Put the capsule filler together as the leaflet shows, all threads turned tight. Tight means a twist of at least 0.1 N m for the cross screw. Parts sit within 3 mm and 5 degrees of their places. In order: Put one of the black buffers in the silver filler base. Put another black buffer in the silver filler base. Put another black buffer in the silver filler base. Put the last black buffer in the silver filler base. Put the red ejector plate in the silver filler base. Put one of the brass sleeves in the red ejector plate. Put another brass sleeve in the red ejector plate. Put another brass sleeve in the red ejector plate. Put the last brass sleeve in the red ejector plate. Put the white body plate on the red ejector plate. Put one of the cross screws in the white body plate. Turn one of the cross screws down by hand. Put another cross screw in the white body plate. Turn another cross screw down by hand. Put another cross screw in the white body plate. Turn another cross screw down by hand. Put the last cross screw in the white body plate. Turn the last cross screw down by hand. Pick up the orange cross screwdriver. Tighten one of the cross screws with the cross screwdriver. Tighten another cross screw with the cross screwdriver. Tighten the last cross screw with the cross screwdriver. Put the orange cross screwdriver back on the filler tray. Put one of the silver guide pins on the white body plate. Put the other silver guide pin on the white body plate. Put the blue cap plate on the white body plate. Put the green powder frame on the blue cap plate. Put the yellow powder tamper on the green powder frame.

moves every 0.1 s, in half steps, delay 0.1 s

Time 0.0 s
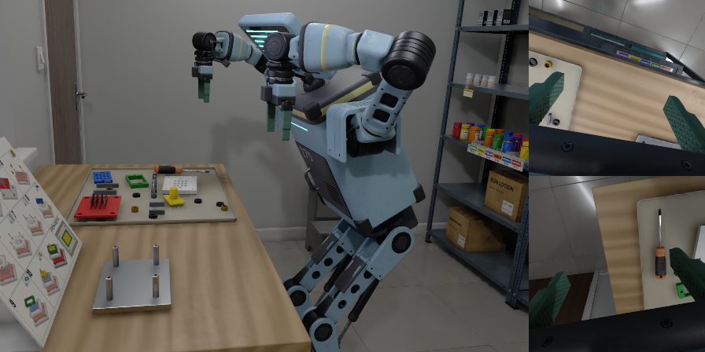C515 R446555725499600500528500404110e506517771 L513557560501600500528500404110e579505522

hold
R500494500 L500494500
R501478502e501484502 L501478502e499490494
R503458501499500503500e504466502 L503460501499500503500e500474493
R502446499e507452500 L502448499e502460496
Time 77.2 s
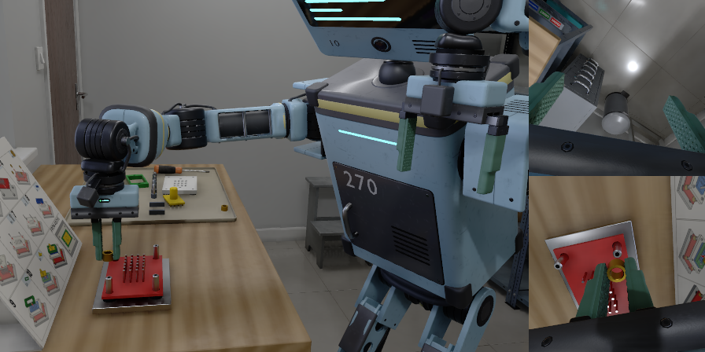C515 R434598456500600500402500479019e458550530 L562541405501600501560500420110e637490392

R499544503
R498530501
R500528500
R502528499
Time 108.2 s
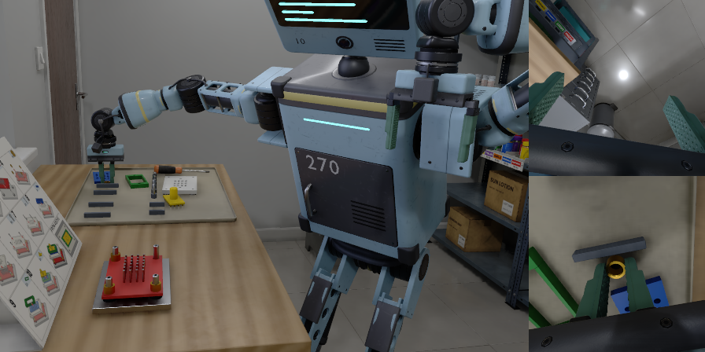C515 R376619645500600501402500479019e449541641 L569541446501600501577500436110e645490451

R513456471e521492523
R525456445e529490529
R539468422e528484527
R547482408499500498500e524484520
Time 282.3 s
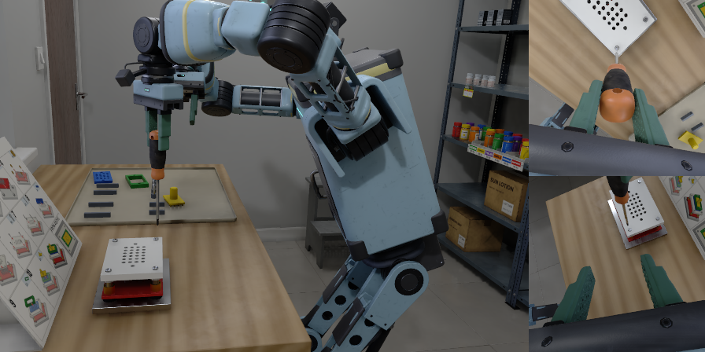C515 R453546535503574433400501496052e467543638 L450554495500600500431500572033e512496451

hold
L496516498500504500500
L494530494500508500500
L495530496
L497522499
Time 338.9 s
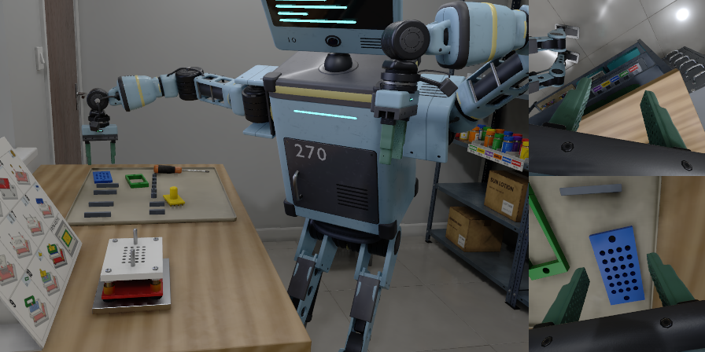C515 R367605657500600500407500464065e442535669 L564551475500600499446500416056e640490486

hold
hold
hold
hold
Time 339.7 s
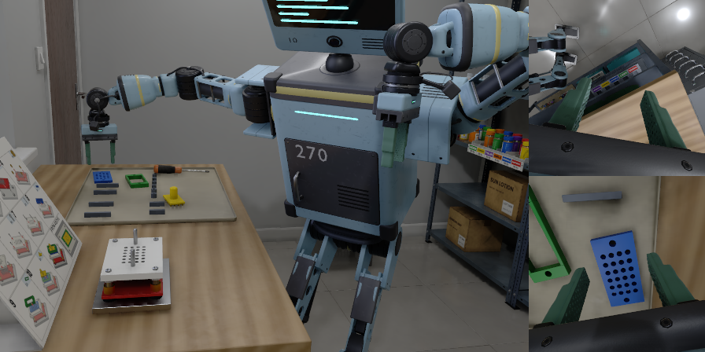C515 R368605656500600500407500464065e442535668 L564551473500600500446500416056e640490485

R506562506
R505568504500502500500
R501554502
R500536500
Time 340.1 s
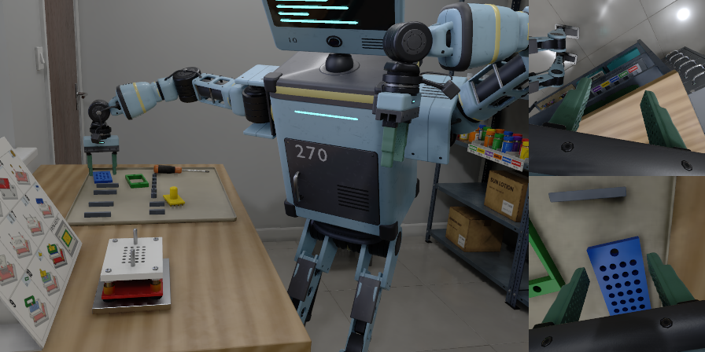C515 R368617657500600500406500465065e440537667 L564551473500600500446500416056e640490485

R500520500
hold
hold
R500500500500500500488
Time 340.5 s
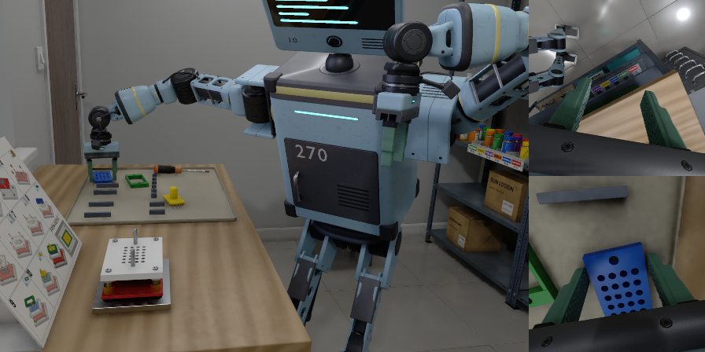C515 R368620657500600500406500465065e440537666 L564551473500600500446500416056e640490485

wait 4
R500500500500500500490
hold
hold
R500482500
R501464495
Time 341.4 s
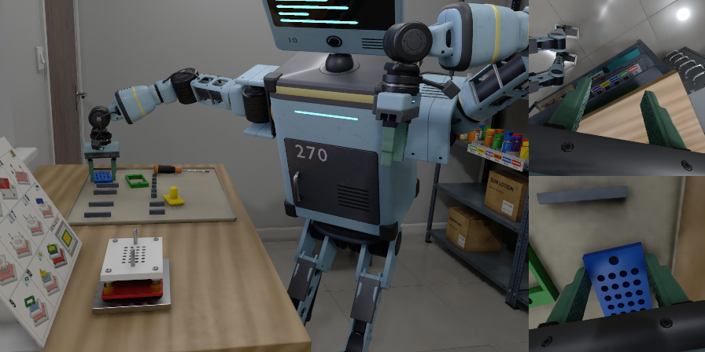C515 R368620657500600500406500465059e440537667 L564551473500600500446500416056e640490485

R513454471
R525454441e518492517
R532466415500502500500
R537478400
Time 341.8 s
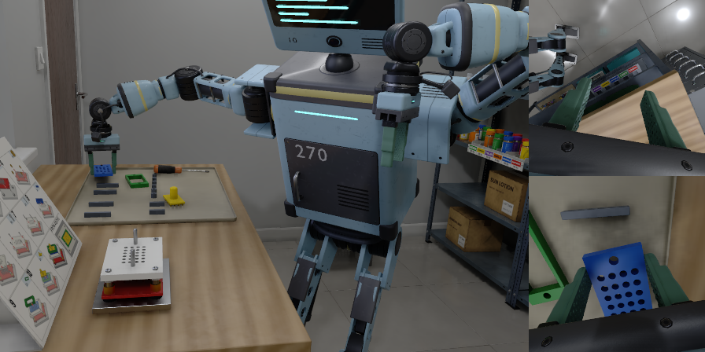C515 R372610648500600500406500465059e443535670 L564551473500600500446500416056e640490485

R542486395500502500500
R542486392499504498500
R543486394
R542486395500502500500
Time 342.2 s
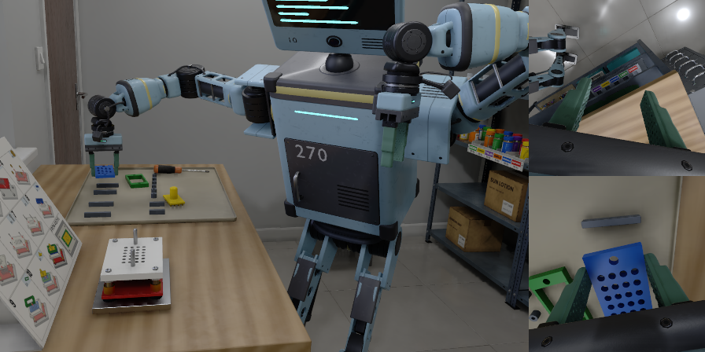C515 R379607628500600500405500467059e442534669 L564551473500600500446500416056e640490485

R542486395500502500500e477516477
R541486393
R541484393500504500500
R542486395
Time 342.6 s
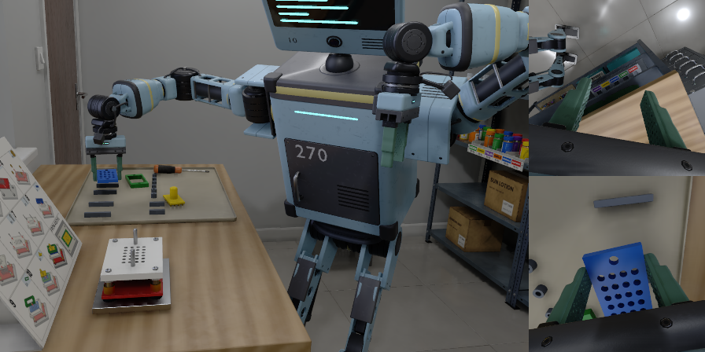C515 R388604606500600500405500469059e437536663 L564551473500600500446500416056e640491485

R542486395500502500500
R542486395500502500500
R541486393
R541486393500502500500
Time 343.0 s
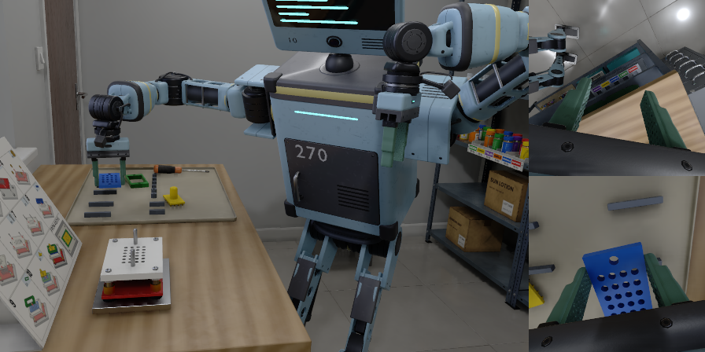C515 R398601580500600501404500471059e427542649 L564551473500600500446500416056e640490485

R541484393499504498500
R542486395
R542486395498502501500e473516409
R542486395e478508406
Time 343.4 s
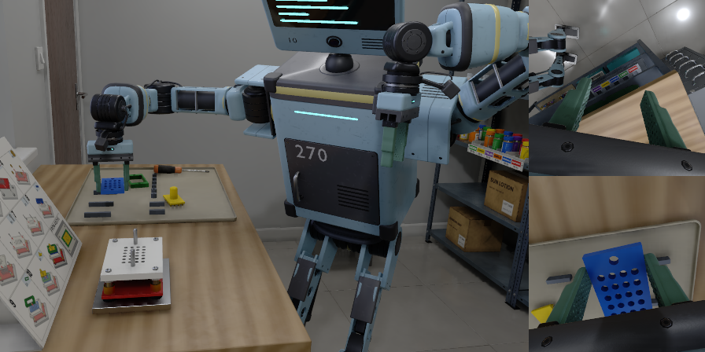C515 R407598557501600500404501473059e420547630 L564551473500600500446500416056e640491485

R542484395500502500500e484510400
R541486393500504500500
R542486395
R542484395500502500500
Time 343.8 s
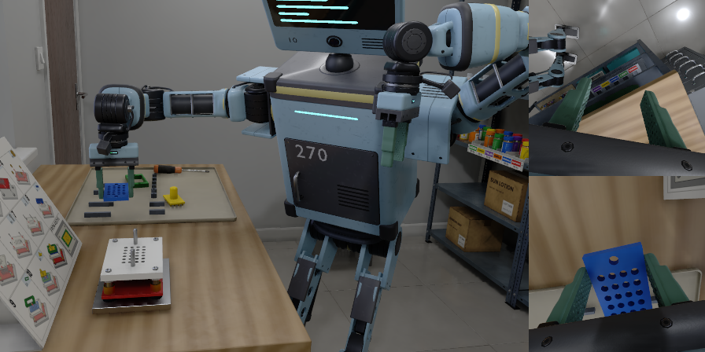C515 R416595534500600500403500475059e418549608 L564551473500600500446500416056e640490485

R542484395500502500500
R542486395498504501500
R541486393
R541486393500502500500
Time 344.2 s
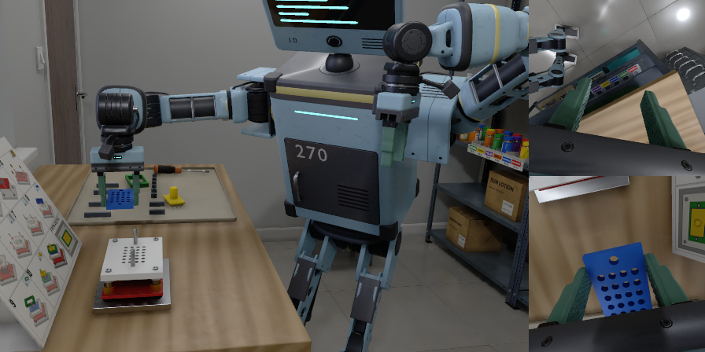C515 R424592514501600500403501477059e420550590 L564551473500600500446500416056e640490485

R542486395500502500500
R542484395499502503500
R542486395499502503500
R540486396498504501500
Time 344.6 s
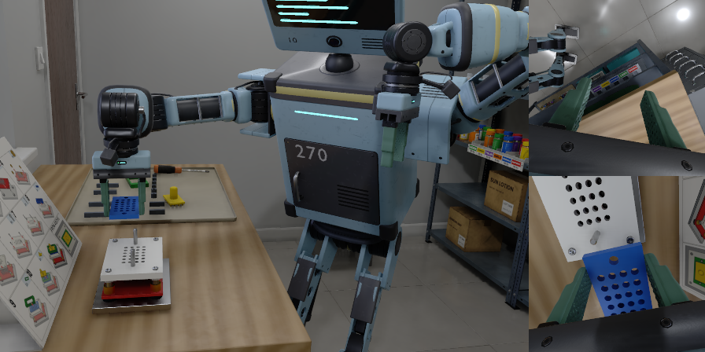C515 R433589491500600501402501479059e429547567 L564551473500600500446500416056e640490485

R537490403
R531494413
R522508440
R511524468
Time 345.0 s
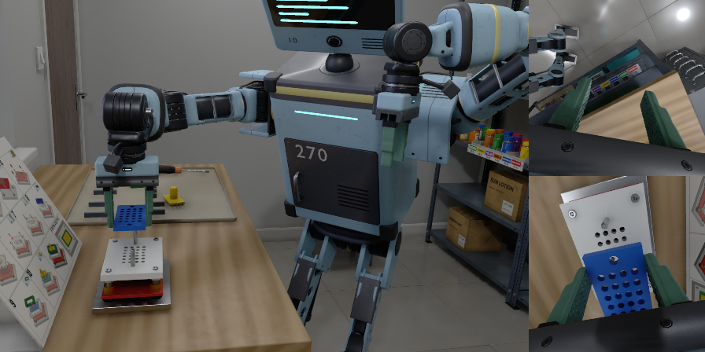C515 R442586469501600500402501480059e449542544 L564551473500600500446500416056e640490485

R501524490
hold
R498502501500502500500
R500500500
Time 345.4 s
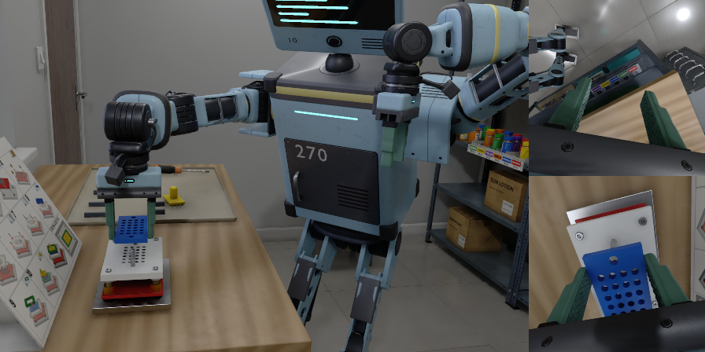C515 R442590466500600500402500480059e451544543 L564551473500600500446500416056e640490485

hold
hold
R500502500
R503506501
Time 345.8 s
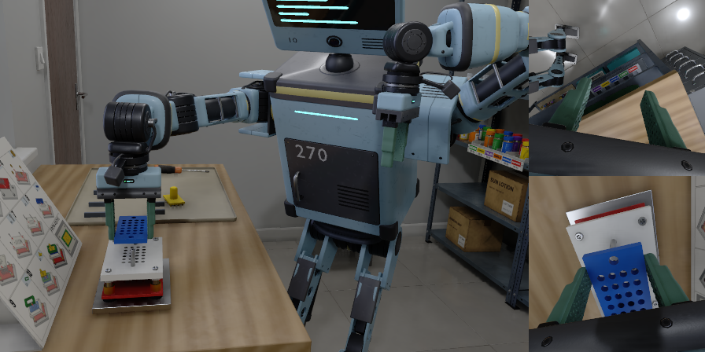C515 R442590466500600500402500481059e451544542 L564551473500600500446500416056e640490485

R504512500
R502516499
R500520500
R500522500
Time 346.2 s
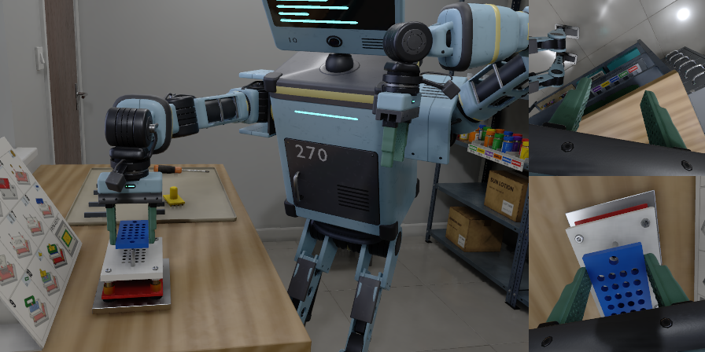C515 R443593466500600500402500481059e451545542 L564551473500600500446500416056e640490485

R500514500
R500506500
hold
hold
R500520500
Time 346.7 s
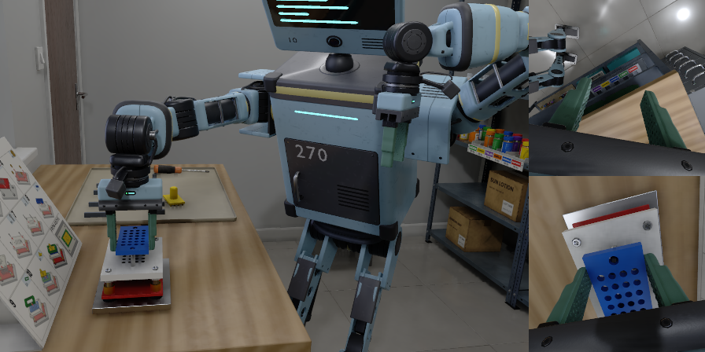C515 R443596466500600500402500481059e451547543 L564551473500600500446500416056e640490485

R501538502
R501536502
R498520501500500500512
hold
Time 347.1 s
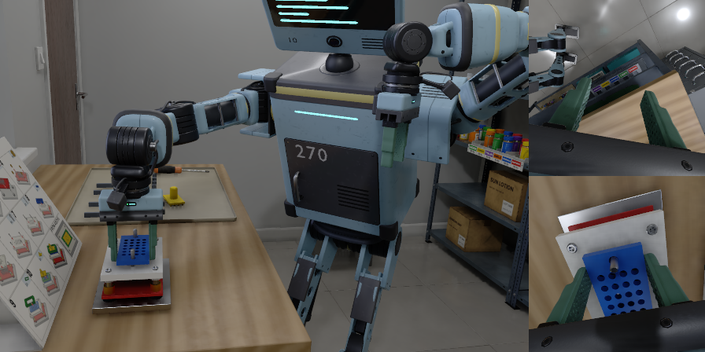C515 R443602466500600500402500481059e451549543 L564551473500600500446500416056e640490485

R500502500
hold
hold
hold
R500484500
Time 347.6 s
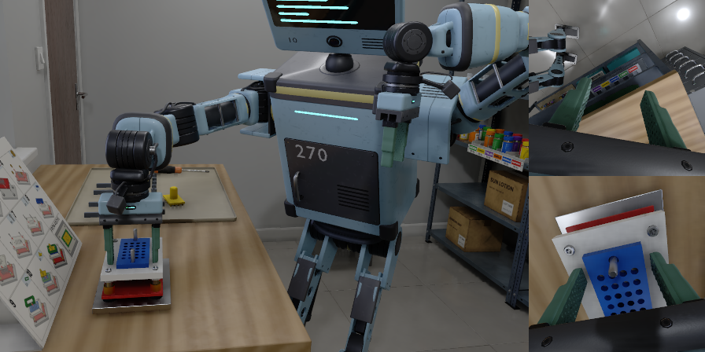C515 R443603466500600500402500481071e451550543 L564551473500600500446500416056e640490485

R499466503
R495444519
R490438541500498500500
R482456570
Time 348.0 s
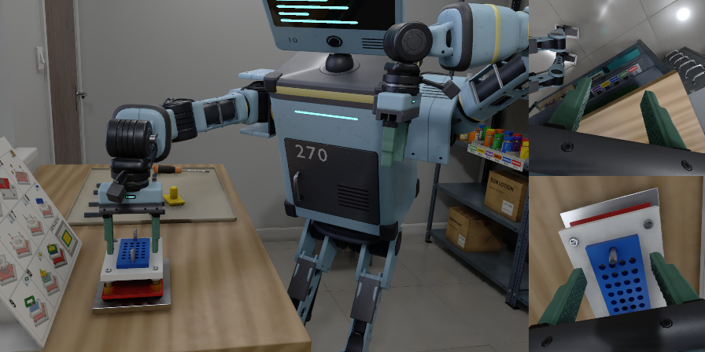C515 R442594469500600500402500481071e445546547 L564551473500600500446500416056e640490485

R477486593502496499500
R475504604502496499500
R476508606502496499500
R477510608501496497500
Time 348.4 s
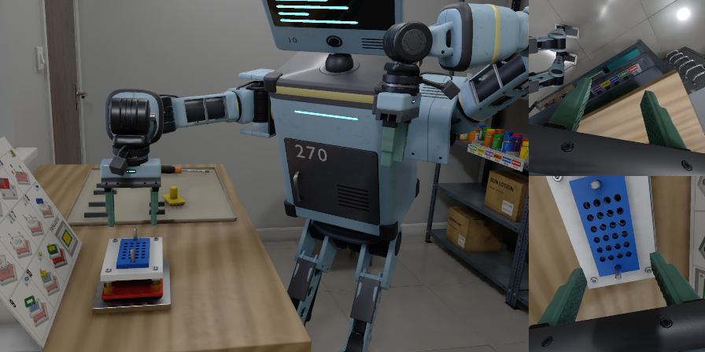C515 R437590488499600500402499478071e429549567 L564551473500600500446500416056e640491485

R474510607
R474512607502496499500
R474512607
R474510607502496499500
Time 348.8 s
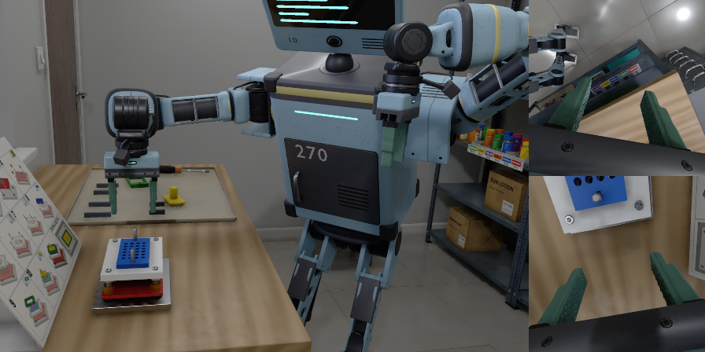C515 R433592508500600500403500476071e422550584 L564551473500600500446500416056e640490485

R474508607
R477510608502496499500
R476510606
R475510604500496500500
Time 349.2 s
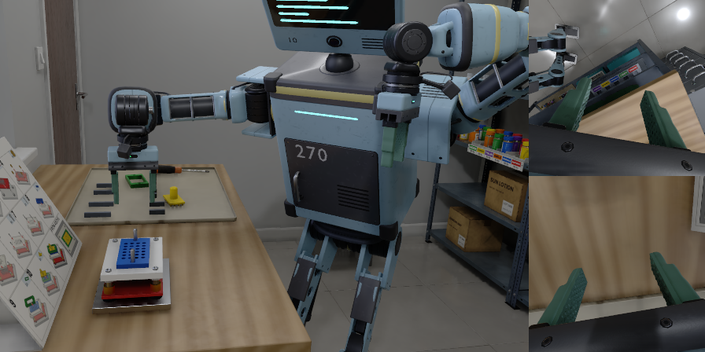C515 R427595535500600500404500473071e418550613 L564551473500600500446500416056e640490485

R473510605500496500500
R474508607502496499500
R476508606502496499500
R476508606
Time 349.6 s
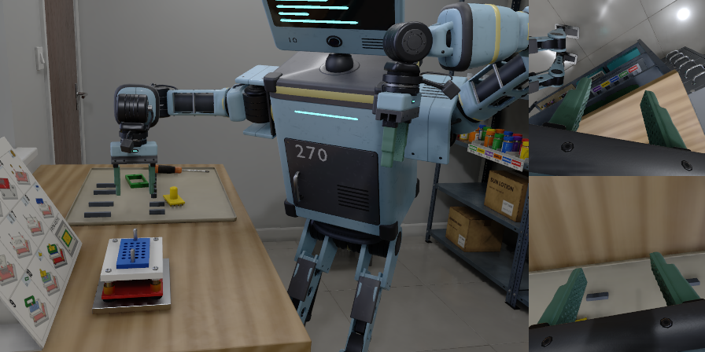C515 R421597557500600500405500470071e422545637 L564551473500600500446500416056e640490485

R475510604499496498500
R473510605
R474508607500496500500e557470590
R476508606e559474579
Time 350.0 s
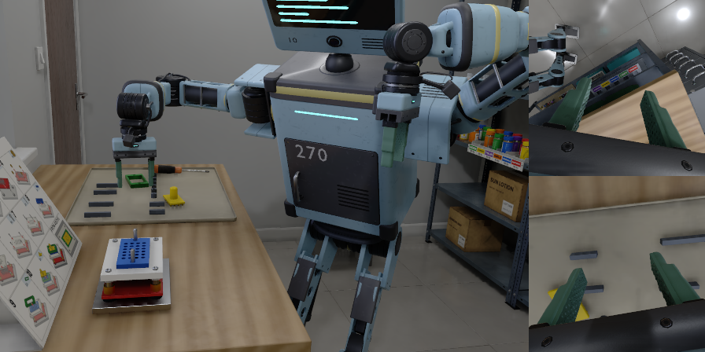C515 R416599580500600500405500468071e433538658 L564551473500600500446500416056e640491485

R475508604500496500497
R475510604502496499497
R475508604
R474510607500496500500
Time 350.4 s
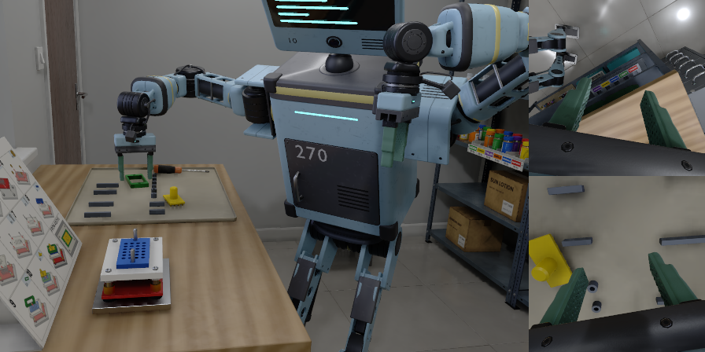C515 R411600600500600500406500465068e443533669 L564551473500600500446500416056e640491485

R474508607e559486544
R475508604500496500500e552492536
R475508604e545494529
R473510605501496502500
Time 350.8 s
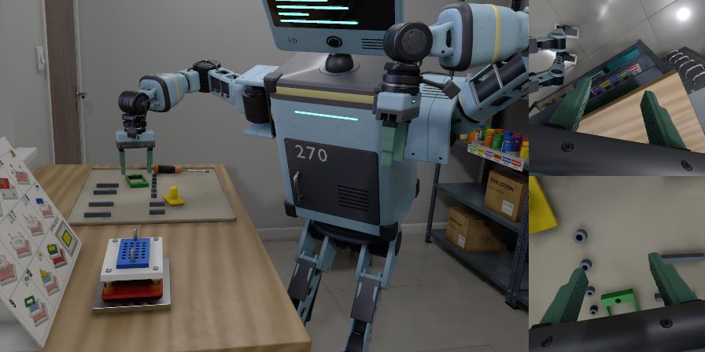C515 R405603626500600500407500463068e458529680 L564551473500600500446500416056e640490485

R475510604
R476508599502496499500
R478506591502496499500e521504511
R483506571e515508510
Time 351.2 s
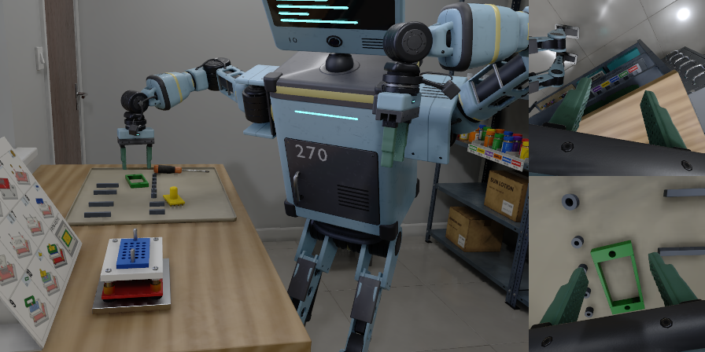C515 R400604646500600500408500461068e464528683 L564551473500600500446500416056e640490485

R488504549
R494502525
hold
hold
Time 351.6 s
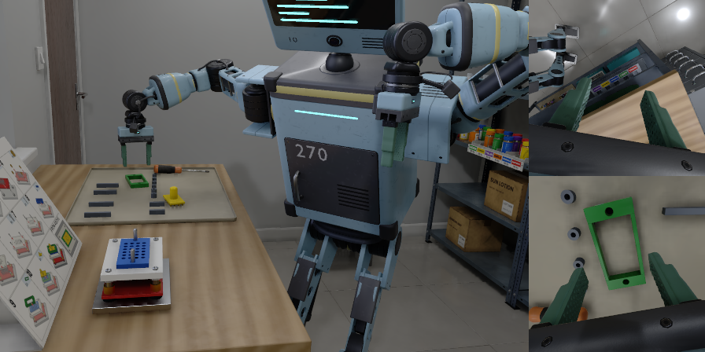C515 R397605657500600500408500460068e466529684 L564551473500600500446500416056e640490485

hold
hold
R497528499
R497556499
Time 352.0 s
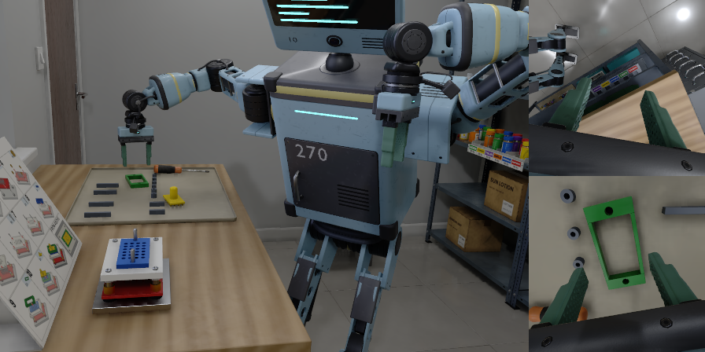C515 R397607657500600500408500460068e465529684 L564551473500600500446500416056e640490485

R499562498500502500500
R500552500e488518496
R500534500e495516499
R500518500
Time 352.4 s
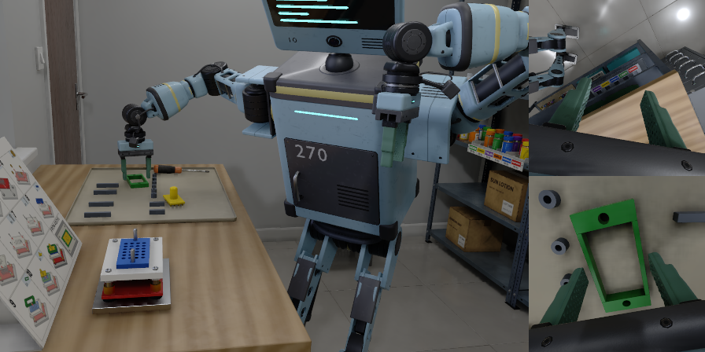C515 R397618657500600500408501460068e463532683 L564551473500600500446500416056e640490485

R500508500
hold
hold
R500500500500500500486
hold
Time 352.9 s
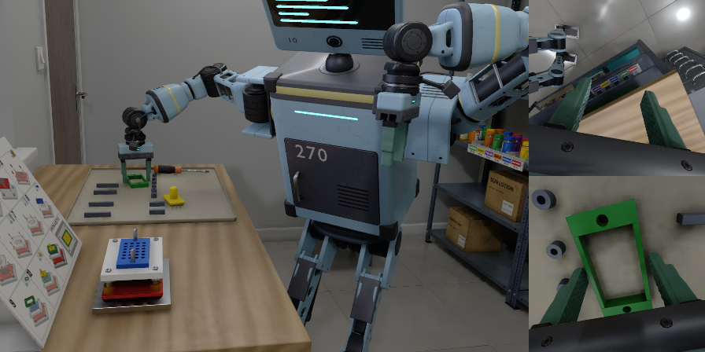C515 R397620657500600500408500460068e462533683 L564551473500600500446500416056e640490485

hold
hold
R500500500500500500492
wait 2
R501484497500500500504
R502464492
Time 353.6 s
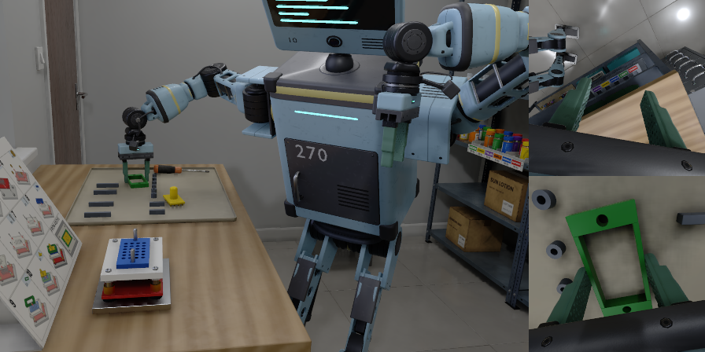C515 R397619657500600500408500460058e462532683 L564551473500600500446500416056e640490485

R506444475
R511434453
R518448426500502500500e498490497
R524468406500504500500e482498490
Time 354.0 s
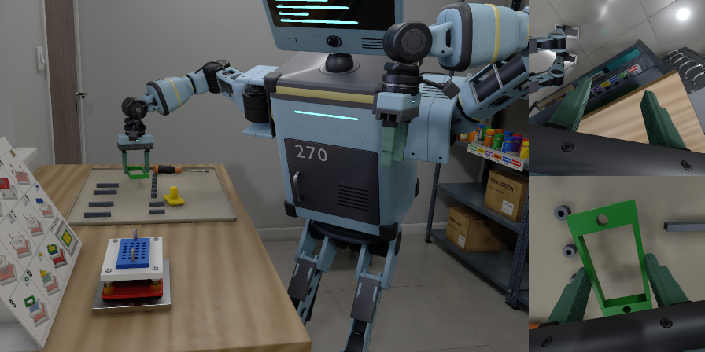C515 R399607650500600501408500461058e464528683 L564551473500600500446500416056e640491485

R525482396499504498500e473500486
R526486393499504498500e462504481
R528488392500504500500e457508475
R526486393500504500500e451510469
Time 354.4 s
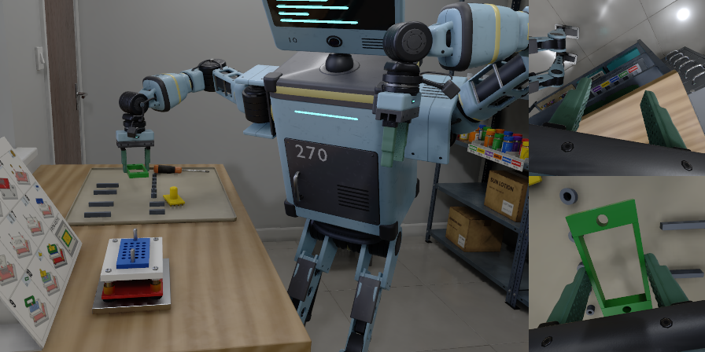C515 R404604630500600500407501463058e458529680 L564551473500600500446500416056e640490485

R527488395e448514464
R526486393500504500500e441518456
R526488393500504500500e439522450
R526486393498504501500e439524441
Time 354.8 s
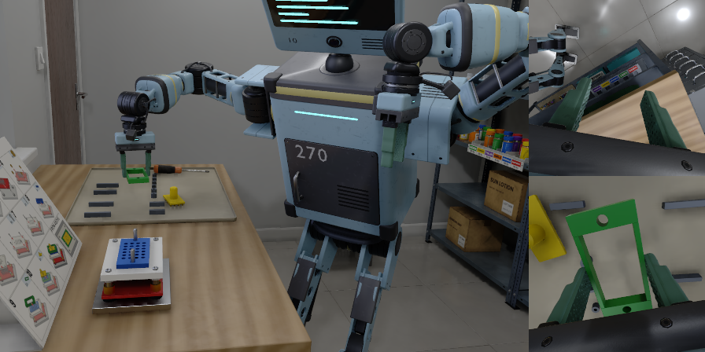C515 R410600604500600501406500466058e443533669 L564551473500600500446500416056e640490485

R527488395e439532439
R527484395500504500500
R526488393500504500500
R526490393500504500500
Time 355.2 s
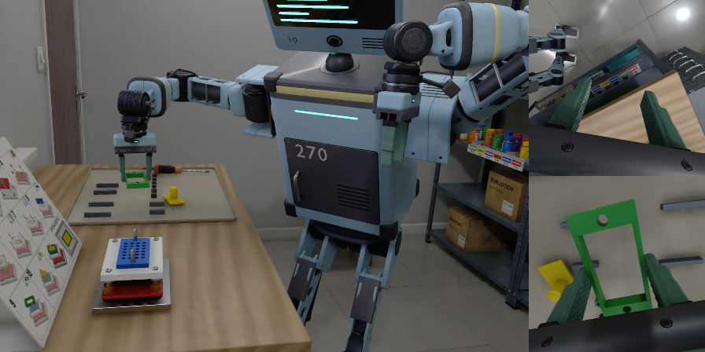C515 R416597581500600501405500469058e430539654 L564551473500600500446500416056e640490485

R526486393
R527486395500504500500
R527486395
R526488393500504500500
